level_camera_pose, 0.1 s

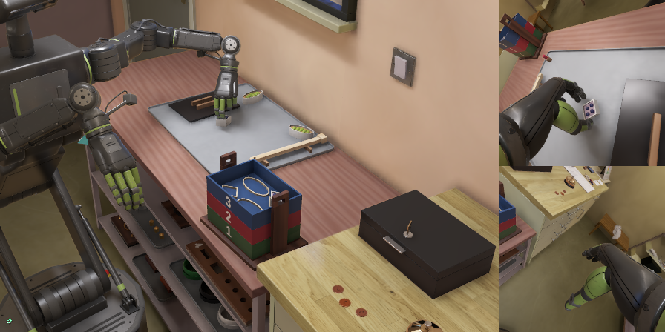R -277 834 1210, 0 100 0, 65 0 -76, 96, tips 15 -12 123, 21 106 124, 4 106 125, -13 107 122, -28 104 102. L -86 1047 2014, 3 99 15, 18 -16 97, 44, tips 15 -17 125, 24 -76 125, 6 -77 125, -10 -40 66, -22 -39 60. Base. Camera 1108, 0 54 84, 100 0 0
R431708553500600500565500424096t500500500i500500500m500500500r500500500l500500500 L478762753503599515518484597044t500500500i500500500m500500500r500500500l500500500 B500500500

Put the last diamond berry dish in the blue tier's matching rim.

L478766753503599515518484597044t500499500
